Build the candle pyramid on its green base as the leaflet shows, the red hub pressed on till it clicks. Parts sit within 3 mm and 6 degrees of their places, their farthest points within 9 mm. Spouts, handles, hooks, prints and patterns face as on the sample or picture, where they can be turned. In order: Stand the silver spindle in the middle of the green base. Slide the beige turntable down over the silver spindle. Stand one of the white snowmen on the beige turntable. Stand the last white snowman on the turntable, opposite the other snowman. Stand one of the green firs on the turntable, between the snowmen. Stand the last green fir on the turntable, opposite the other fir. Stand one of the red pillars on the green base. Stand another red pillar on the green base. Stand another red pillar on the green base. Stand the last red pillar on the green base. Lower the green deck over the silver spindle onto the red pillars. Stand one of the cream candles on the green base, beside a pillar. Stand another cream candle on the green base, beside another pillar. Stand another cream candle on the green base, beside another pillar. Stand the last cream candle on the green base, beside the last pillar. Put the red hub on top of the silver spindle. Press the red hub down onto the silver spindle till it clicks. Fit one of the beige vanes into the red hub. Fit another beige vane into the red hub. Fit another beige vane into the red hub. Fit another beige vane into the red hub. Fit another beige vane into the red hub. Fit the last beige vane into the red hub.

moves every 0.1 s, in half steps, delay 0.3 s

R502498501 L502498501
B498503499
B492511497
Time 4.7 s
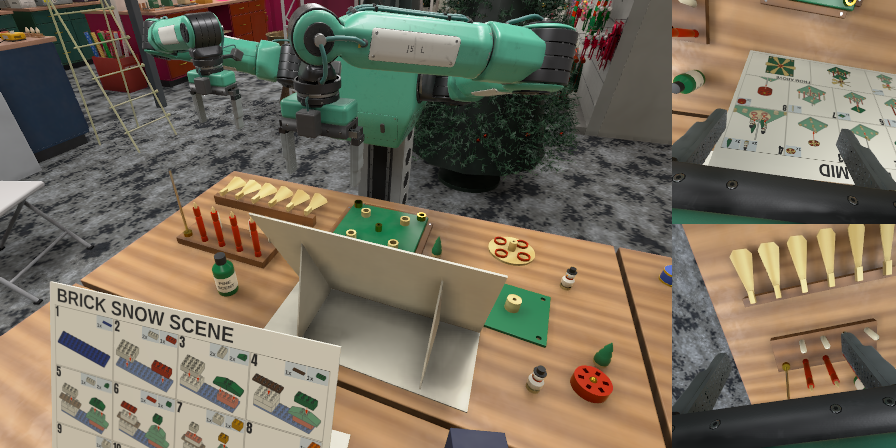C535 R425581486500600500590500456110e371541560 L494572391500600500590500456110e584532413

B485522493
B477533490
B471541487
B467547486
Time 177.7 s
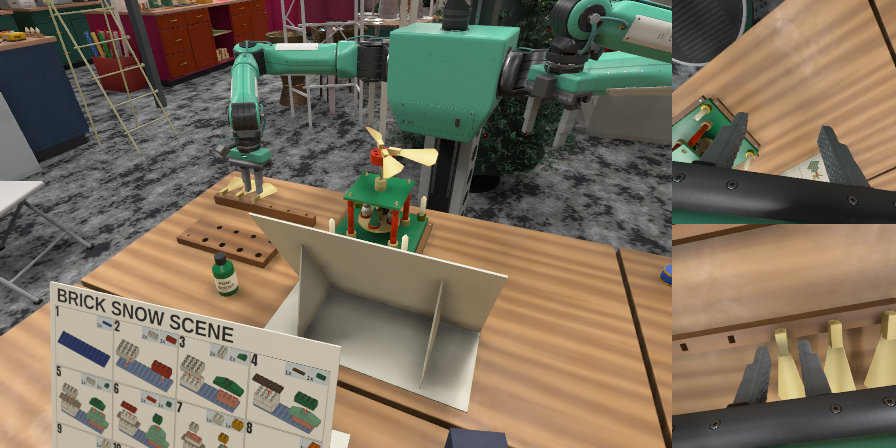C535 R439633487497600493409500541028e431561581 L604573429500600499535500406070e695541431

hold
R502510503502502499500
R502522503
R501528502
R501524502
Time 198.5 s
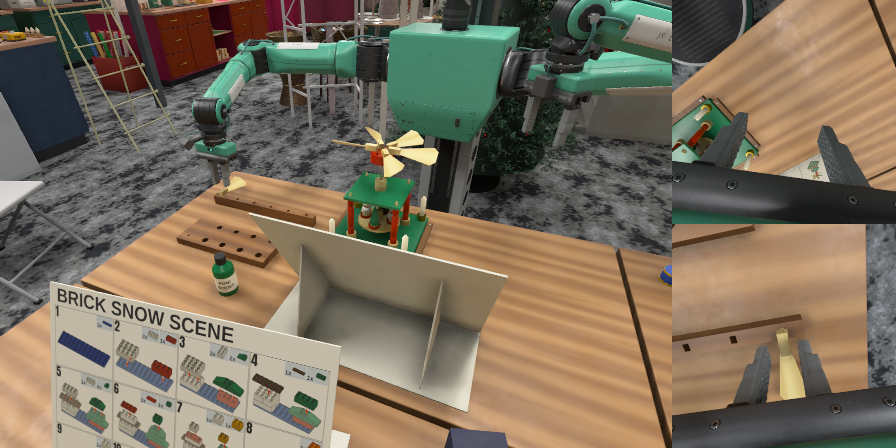C535 R412632498497600494409500541028e432562592 L604573429500600499535500406070e695541431

R501516502
R501506502
R503502501
R503500501500500500472
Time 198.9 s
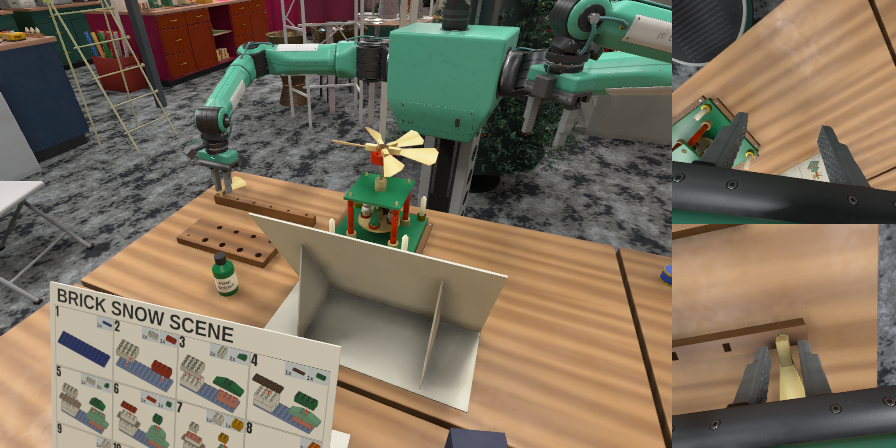C535 R413639498497600494409500541028e432564591 L604573429500600499535500406070e695541431

hold
hold
hold
R501492502
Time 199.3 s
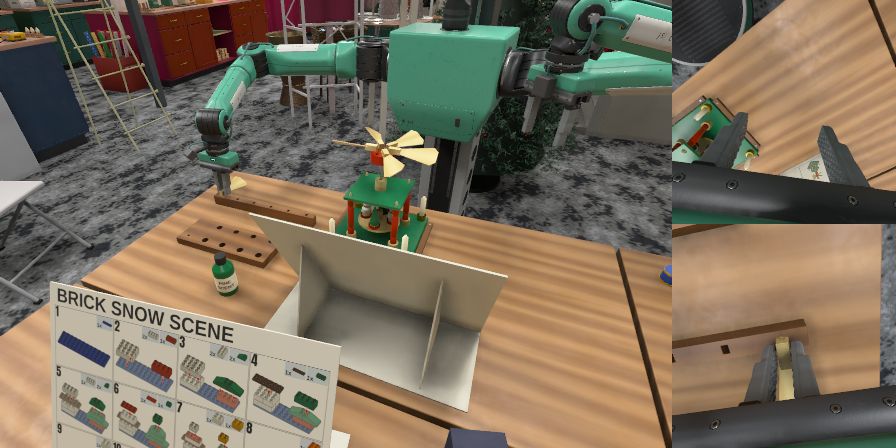C535 R413640498497600494409500541012e432564591 L604573429500600499535500406070e695541431

R502472503
R506448501500498500500
R522430493500486500500e501480502
R543422482500470500500e499478491
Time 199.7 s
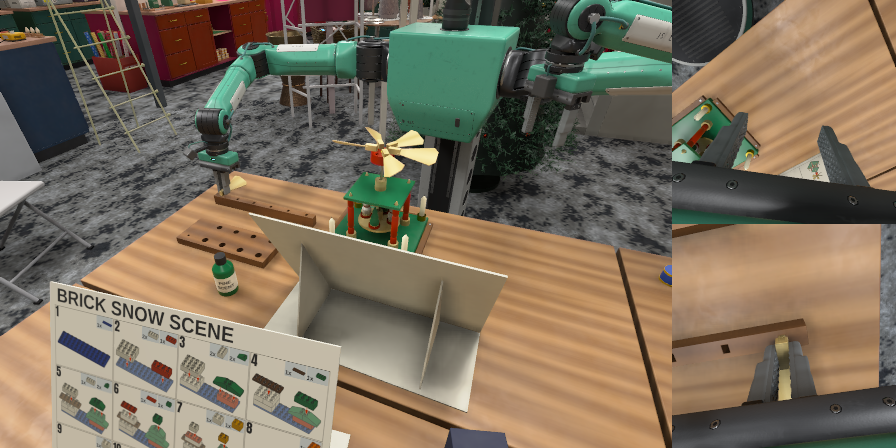C535 R413639498497600494409500541011e432564591 L604573429500600499535500406070e695541431

R568424465502452499500e497474473
R588434452502436499500
R600442445502428499500
R603448442502426499500
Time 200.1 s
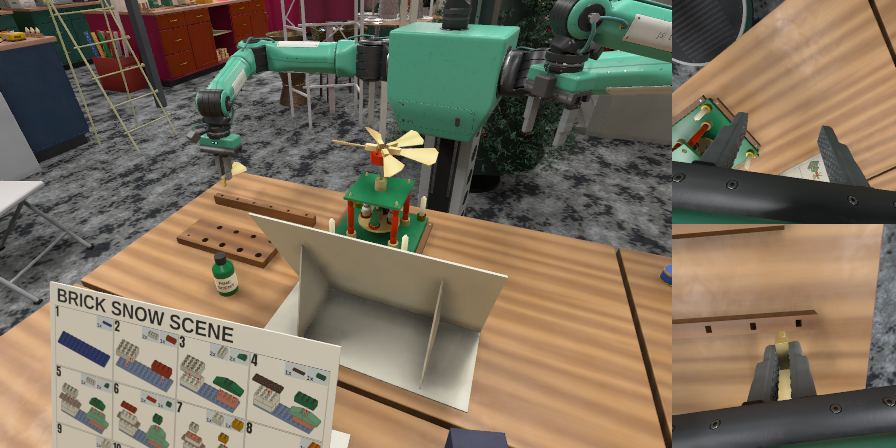C535 R419624496498600493404500527011e432561592 L604573429500600499535500406070e695541431

R602450441503424501500
R601448439503424501500
R597448437502426499500e506472410
R596448435500426500500e510470410
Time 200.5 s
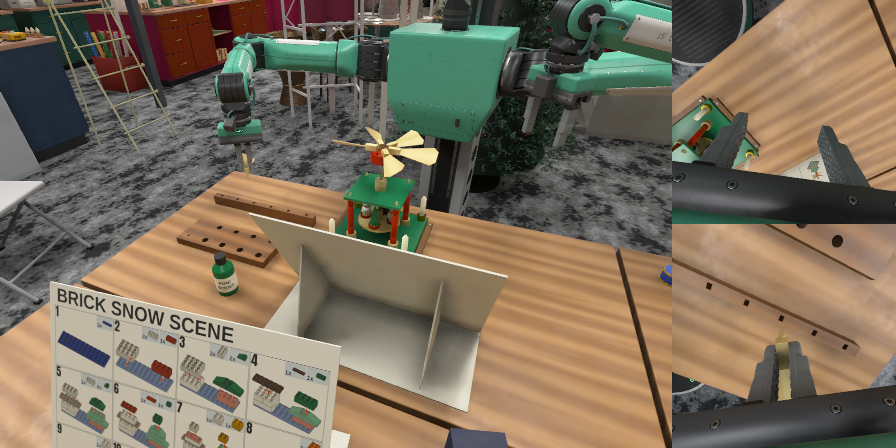C535 R442611482501600495405500468011e431555577 L604573429500600499535500406070e695541431

R593446434500426500500e518468403
R592446433501428502500
R590444432501428502500
R591444431498428501500
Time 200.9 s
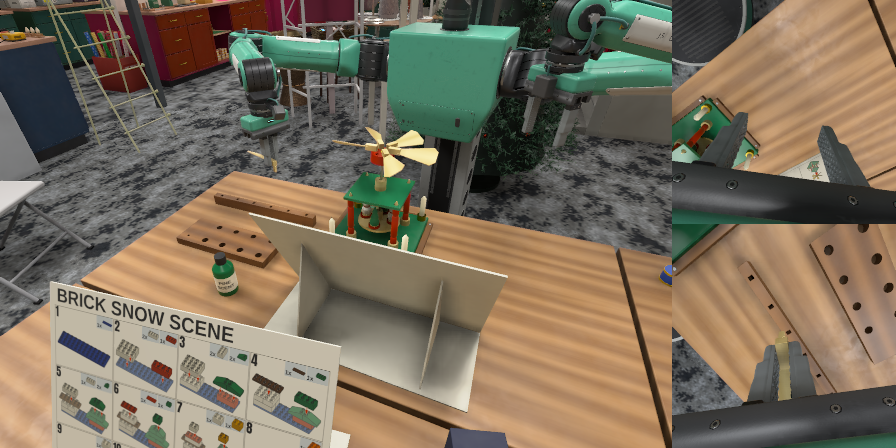C535 R460602470503600497431500427011e432551564 L604573429500600499535500406070e695541431

R590444432498428501500
R592446436499428503500
R597448444501428502500e554468407
R603454452498430501500
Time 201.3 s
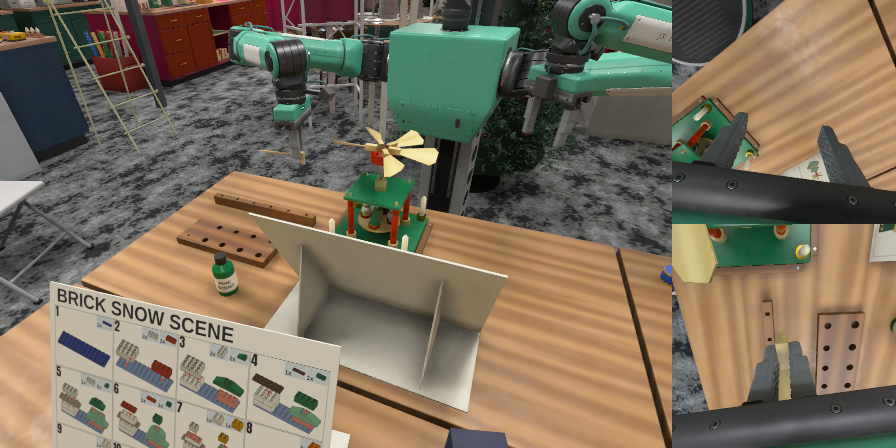C535 R479590455503600499478500402011e438545543 L605573429500600499535500406070e695541431

R608462468498434501500
R608472487498440501500
R593484507500454500500
R572496520500470500500
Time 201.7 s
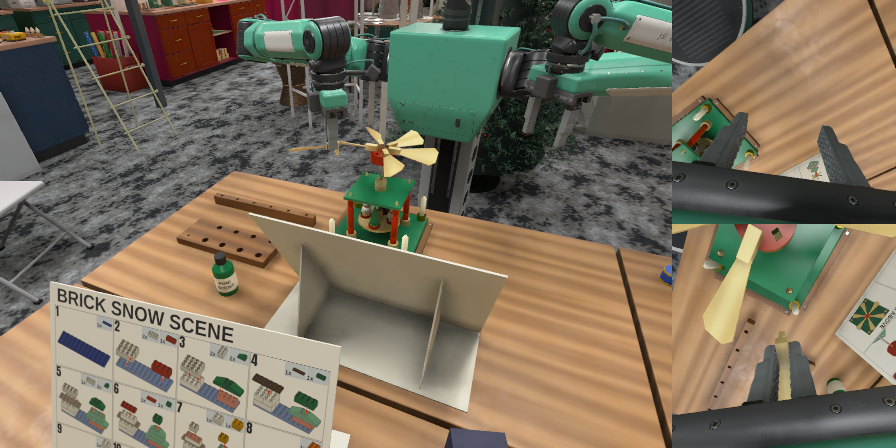C535 R504579443501600500536500407011e452538520 L605573429500600499535500406070e695541431

R546502520500482500500
R525502517
R511500510
R503500505499500498500
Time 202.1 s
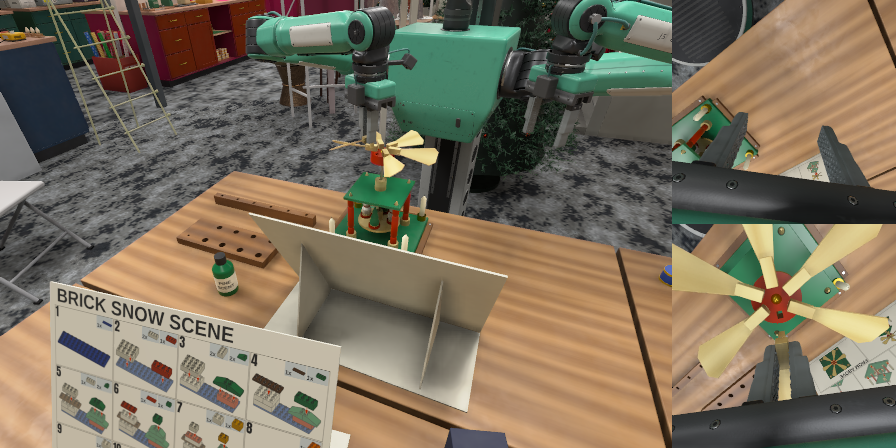C535 R520578444500600500558500419011e458536513 L605573429500600499535500406070e695541431

hold
hold
hold
hold
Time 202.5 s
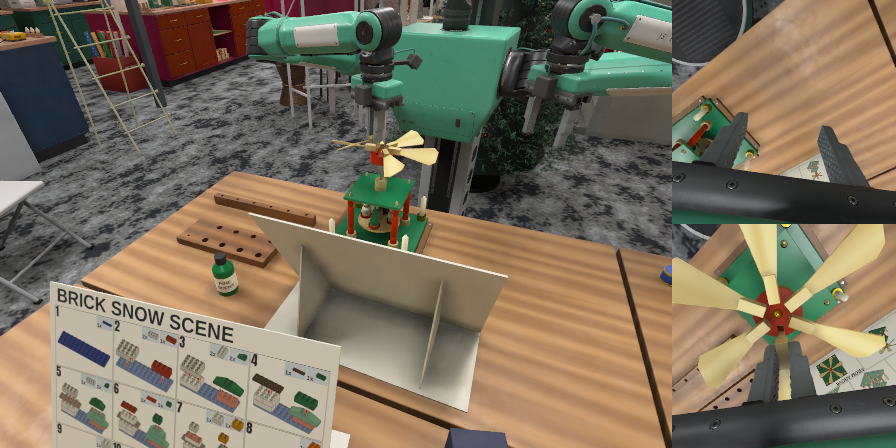C535 R521578445501600500559499419011e458537513 L605573429500600500535500406070e695541431

R498498504
R496498505
hold
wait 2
R501510504501498502500
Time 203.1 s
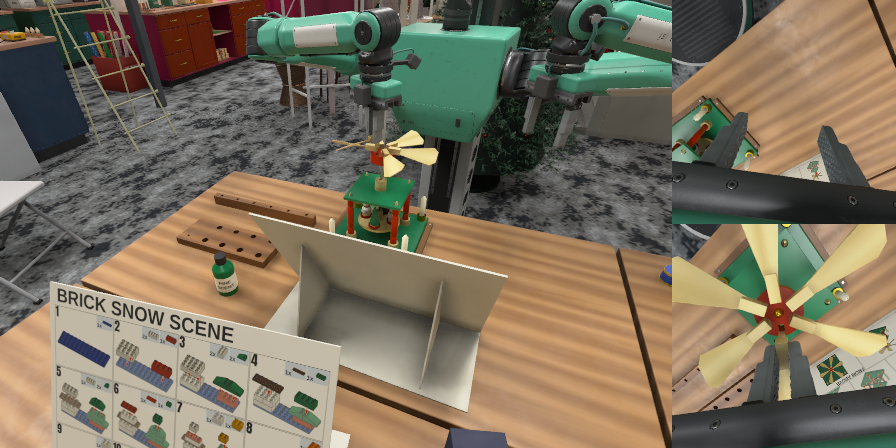C535 R521578446501600500559499419011e457537513 L605573429500600500535500406070e695541431

R502520506
R501522504
R499516503
R499514503
R499512503
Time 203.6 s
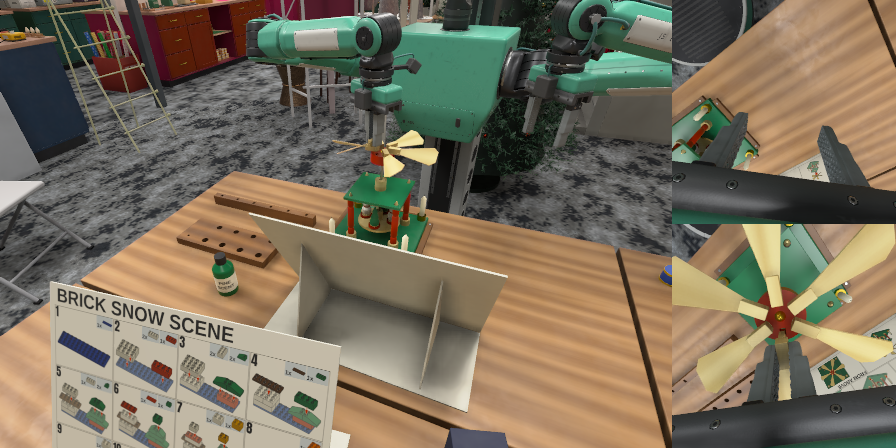C535 R521582446500600501560500420011e457538512 L605573429500600500535500406070e695541431

R499508503
hold
hold
R499512503
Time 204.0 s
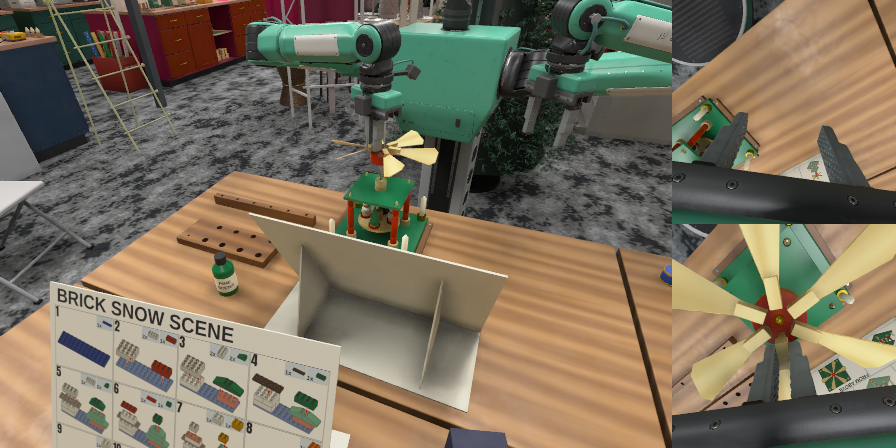C535 R521584446500600500559500420011e457539512 L605573429499600499535500406070e695541431

R499520503
R499526503
R499526503e499508498
hold
R499514503
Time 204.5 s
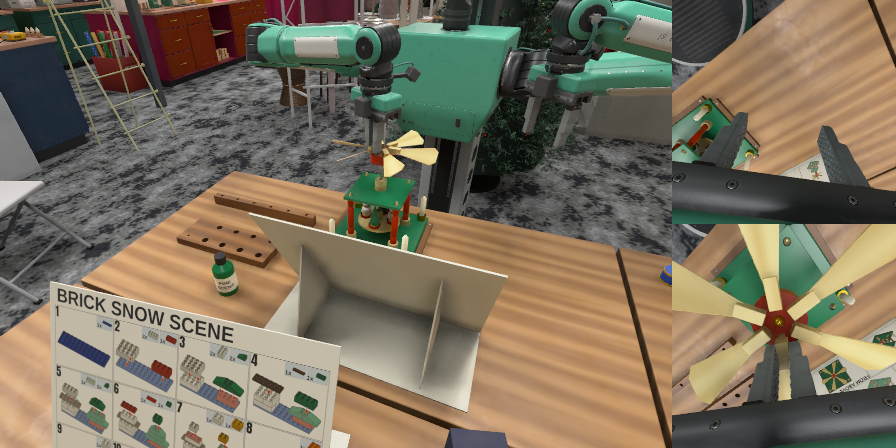C535 R521585446501600500559500420011e456541512 L605573429499600499535500406070e695541431

hold
hold
R498508501
R497502502
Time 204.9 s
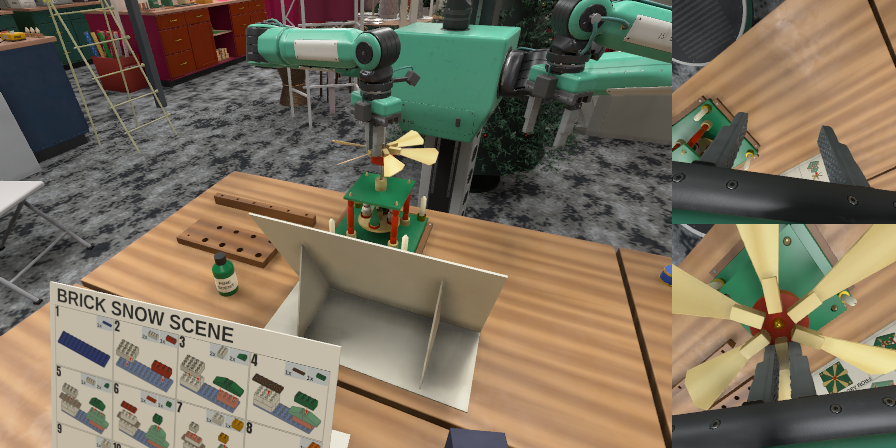C535 R521587446501600501559500420011e457540512 L605573429499600499535500406070e695541431

R498500504
R499500503500500500510
R501500504500500500506
hold
R499498503
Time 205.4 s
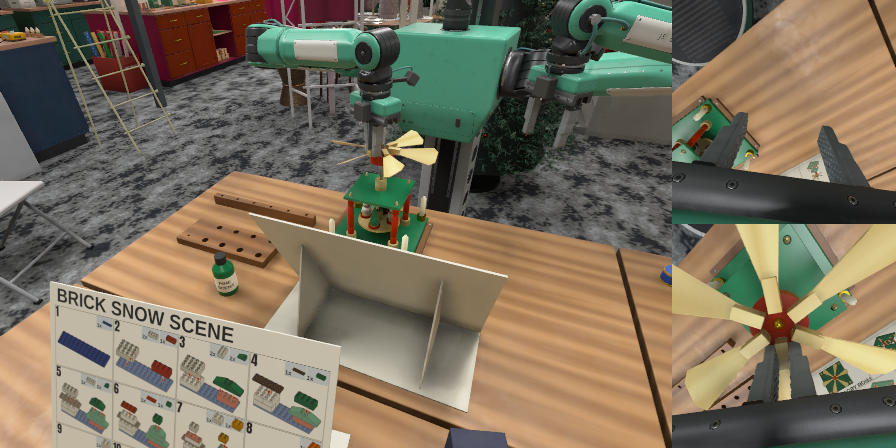C535 R521587446501600501559500420011e457540512 L605573429500600500535500406070e695541431

R499494503
R499478503
R499464503
R499472503
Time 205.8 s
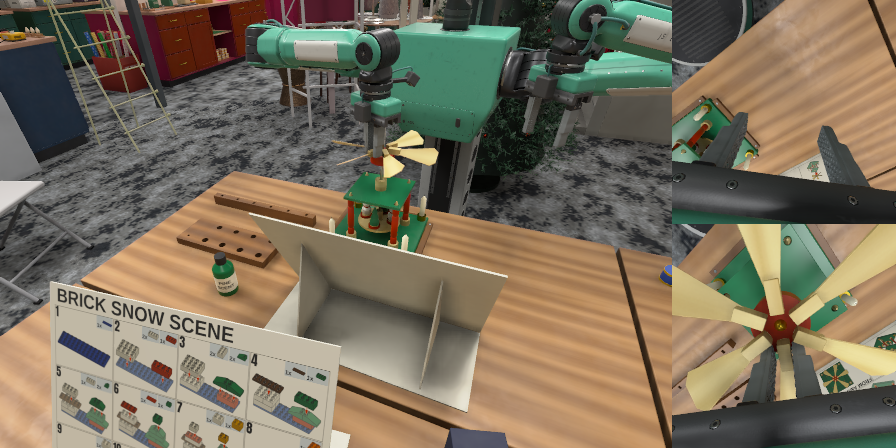C535 R521587446501600501559500420017e457540512 L605573429500600499535500406070e695541431

hold
R499498503
hold
R499494503
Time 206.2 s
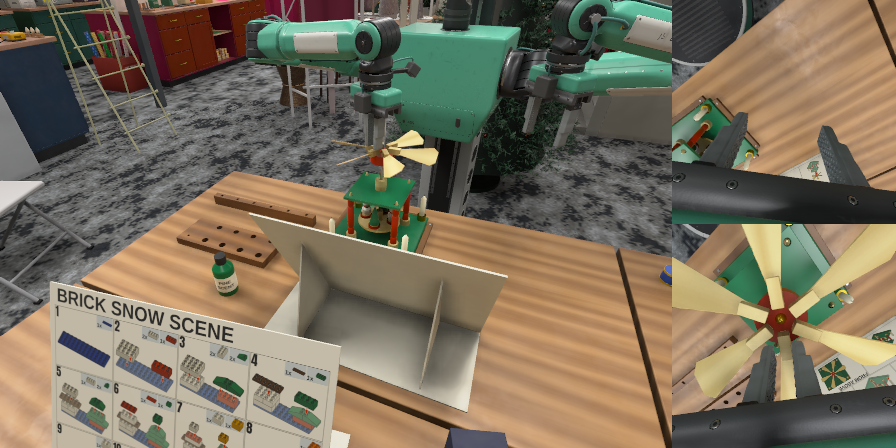C535 R521582446501600501559500420017e457538513 L605573429499600499535500406070e695541431

R494478509499494498500
R485458517499486498523
R465440537500470500500
R444430558498454501500
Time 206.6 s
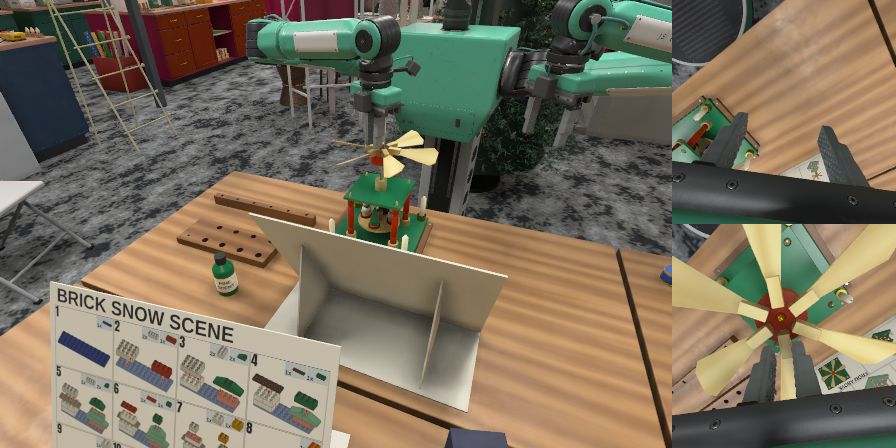C535 R521580446501600501561500421017e457537513 L605573429500600500535500406070e695541431

R428434573498442501500e455470582
R421444580500438500500e457464595
R427452574500442500500e465464592
R439462564501450502500e473480575
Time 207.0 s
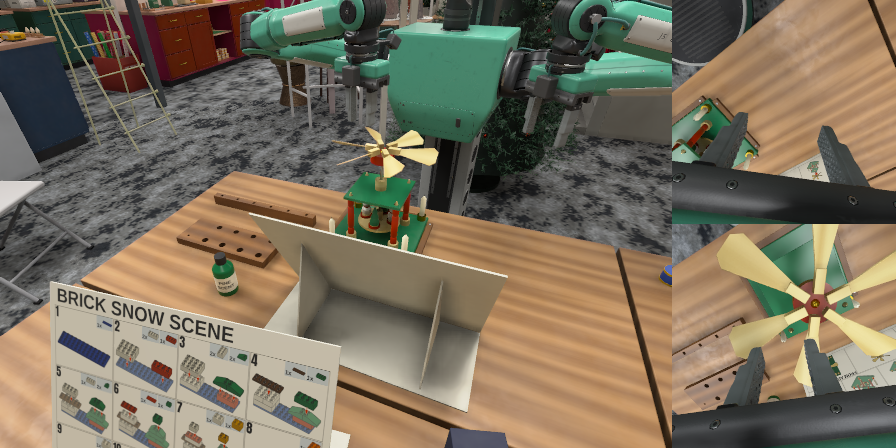C535 R510567457501600500582499443040e450533525 L605573429499600500535500406070e695541431

R456470546501466502500e482490552
R470480531501480502500e490492535
R485488517500490500500e496492519
R495496508
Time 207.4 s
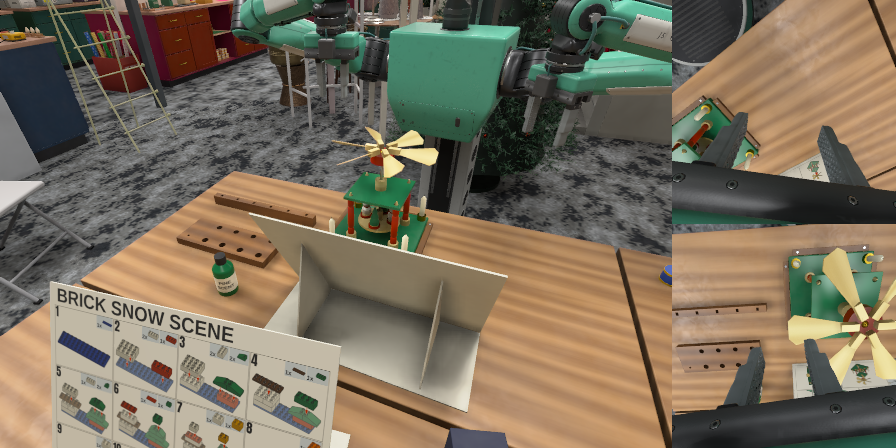C535 R498559469500600500596499473040e444528539 L605573429499600499535500406070e695541431

hold
hold
hold
hold
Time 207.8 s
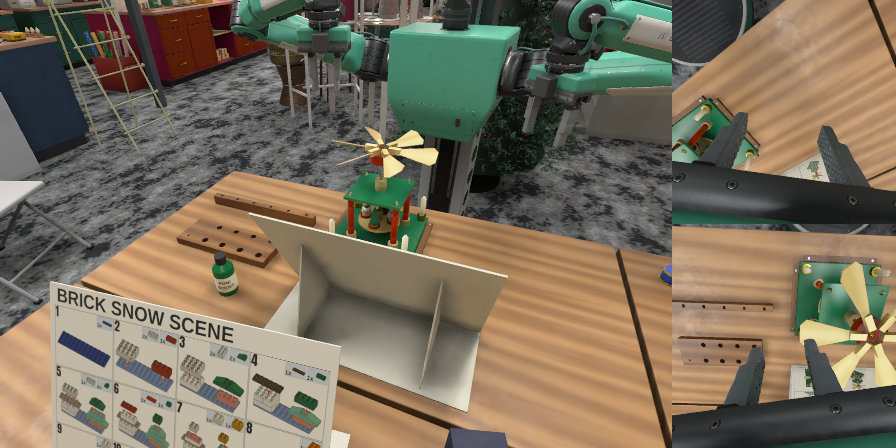C535 R495557472501600500598499480040e443527545 L605573429500600499535500406070e695541431

hold
hold
hold
hold
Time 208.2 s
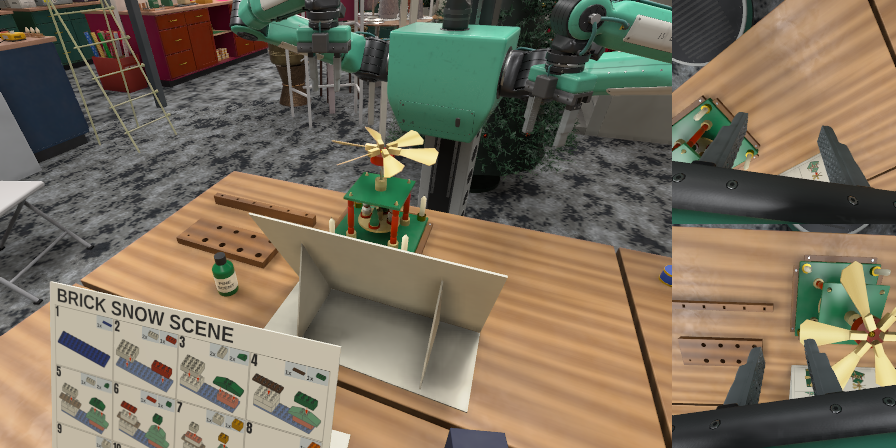C535 R495557471500600500598499479040e443527545 L605573429500600499535500406070e695541431

hold
hold
hold
hold
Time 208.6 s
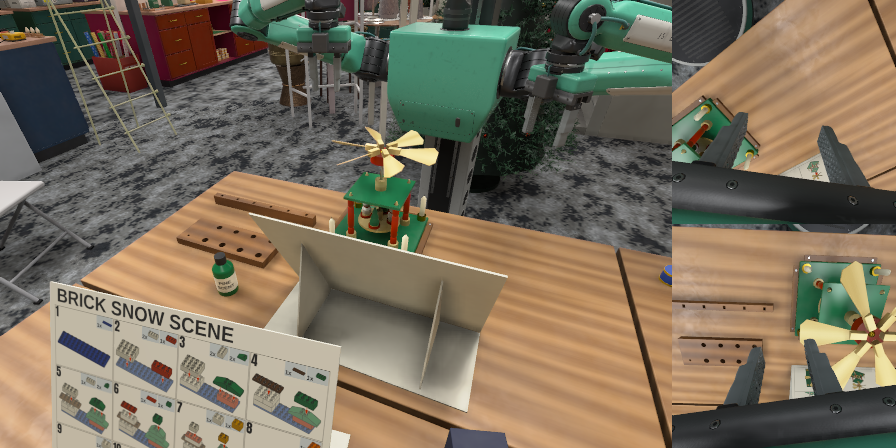C535 R495557471500600500598499479040e443527545 L605573429500600499535500406070e695541431

done
